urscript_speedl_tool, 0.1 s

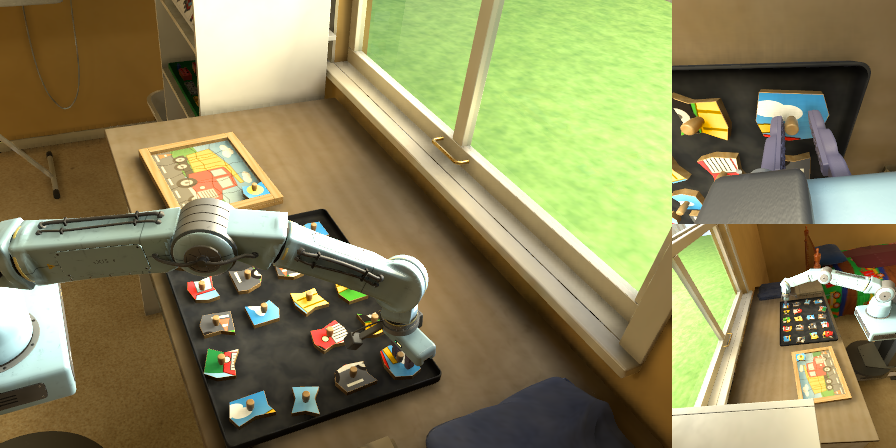R 184 898 787, 13 99 9, 58 0 -82, 25. Base. Camera 1689, 4 61 79, 100 -7 0

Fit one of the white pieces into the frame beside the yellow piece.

speedl(in_tool([0.000, 0.000, 0.000, 0.00, 0.00, 0.00]), a=5)
rq_move(220)
set_base([0.000, 0.000, 0.00])
